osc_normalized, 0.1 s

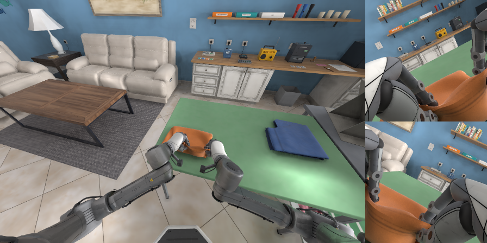R 508 -141 72, 45 15 -88, 89 -16 43, 0, tips 17 43 134, 26 57 137, 6 57 136, -11 52 131. L 541 -30 74, 30 -37 -88, -84 34 -43, 3, tips 16 -36 135, 26 -55 136, 7 -56 137, -11 -52 131. Base. Camera 136 -2 636, 73 -1 -68, -2 -100 0

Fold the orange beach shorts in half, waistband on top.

[0.000, 0.000, 0.000, 0.000, 0.000, 0.000, 1.00, 0.000, 0.000, 0.000, 0.000, 0.000, 0.000, 0.000, 0.000, 0.000, 0.000, 0.000, 0.000, 0.000, 0.000, 0.000, 0.001, -0.006, -0.001, 1.00, 0.000, 0.000, 0.000, 0.000, 0.000, 0.000, 0.000, 0.000, 0.000, 0.000, 0.000, 0.000, 0.000, 0.000, 0.000]
